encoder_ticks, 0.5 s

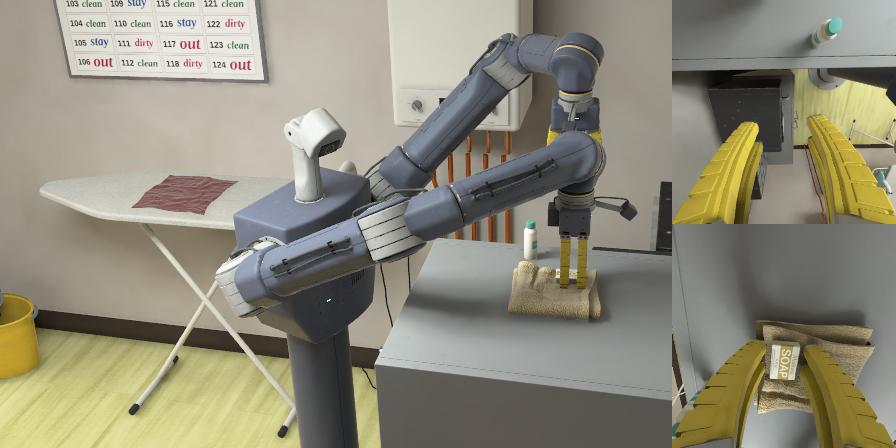R joints 121 4 -99 55 -107 128 -19, 651 8 29, 0 0 -100, 42 -91 0, 46. L joints 145 29 -119 78 -91 128 112, 544 220 132, 0 1 -100, -90 -43 0, 60. Camera 1334 -1443 946, -59 68 -44, 78 62 -8
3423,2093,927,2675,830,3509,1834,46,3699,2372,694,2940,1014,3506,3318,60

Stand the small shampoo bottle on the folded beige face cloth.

3480,2055,890,2590,846,3576,1747,55,3738,2451,659,2995,988,3522,3275,59
